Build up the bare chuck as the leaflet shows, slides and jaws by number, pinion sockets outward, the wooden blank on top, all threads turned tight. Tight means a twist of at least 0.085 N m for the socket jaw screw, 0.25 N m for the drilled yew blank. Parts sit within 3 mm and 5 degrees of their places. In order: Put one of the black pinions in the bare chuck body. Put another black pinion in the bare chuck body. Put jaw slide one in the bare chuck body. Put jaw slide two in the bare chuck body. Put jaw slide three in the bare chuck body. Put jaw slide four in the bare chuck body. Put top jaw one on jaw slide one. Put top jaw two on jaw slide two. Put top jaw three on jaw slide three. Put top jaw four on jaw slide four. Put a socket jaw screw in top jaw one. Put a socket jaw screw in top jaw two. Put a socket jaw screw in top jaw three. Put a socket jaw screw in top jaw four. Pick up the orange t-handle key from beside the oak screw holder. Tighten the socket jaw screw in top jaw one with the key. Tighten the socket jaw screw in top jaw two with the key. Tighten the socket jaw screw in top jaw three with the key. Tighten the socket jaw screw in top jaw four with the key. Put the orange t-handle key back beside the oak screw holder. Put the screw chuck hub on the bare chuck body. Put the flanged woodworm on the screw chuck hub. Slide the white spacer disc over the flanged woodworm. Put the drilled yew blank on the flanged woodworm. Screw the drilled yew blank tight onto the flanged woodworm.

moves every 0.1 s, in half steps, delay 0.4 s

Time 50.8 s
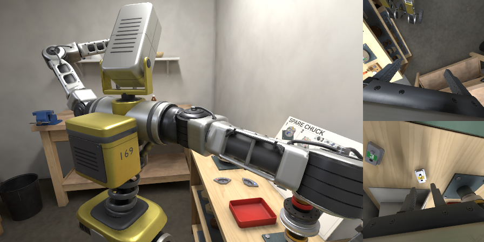C516 R612617343484594531412500453036e556542307 L427526492500600500414500550110e369489453

hold
hold
hold
R500500500500500500464
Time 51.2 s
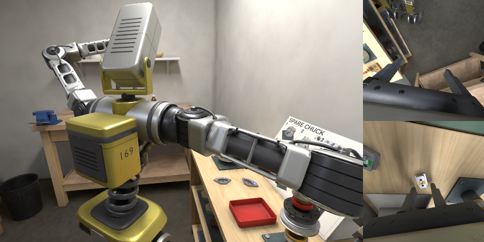C516 R613624343485594530411500455036e558543308 L427526492500600500414500550110e369489453

hold
hold
hold
R500486500
